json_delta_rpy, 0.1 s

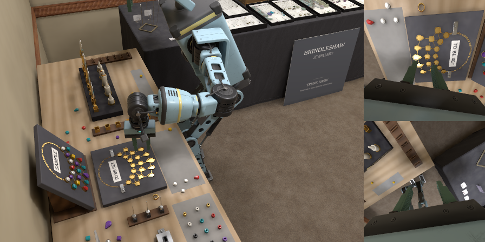R 346 -313 297, 1 0 -100, -18 -98 0, 61. L 398 593 133, -1 -1 -100, 99 -13 0, 36. Base. Camera 433 1419 1033, -16 -71 -68, -98 21 2

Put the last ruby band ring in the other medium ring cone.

{"left": {"position": {"x": -3.8, "y": 23.2, "z": -5.1}, "rotation": {"roll": 0.0, "pitch": -0.1, "yaw": 3.0}}}
